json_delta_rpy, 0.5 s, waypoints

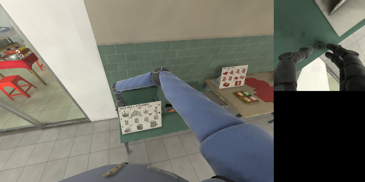R 724 244 50, -1 0 -100, -89 45 1, 40, tips 0 -32 176, 15 31 178, -15 30 178. Base. Camera 139 7 975, 70 7 -72, 10 -100 0

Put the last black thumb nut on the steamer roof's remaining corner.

{"arm": {"position": {"x": -1.1, "y": -6.2, "z": -26.5}, "thumb": {"thumb_x": 0.0, "thumb_y": -0.1, "thumb_z": 0.0}, "index": {"index_x": 0.0, "index_y": 0.1, "index_z": -0.1}, "middle": {"middle_x": 0.0, "middle_y": 0.5, "middle_z": -0.1}}, "base": {"forward": -0.3, "left": 0.6, "turn_left": 0.0}}
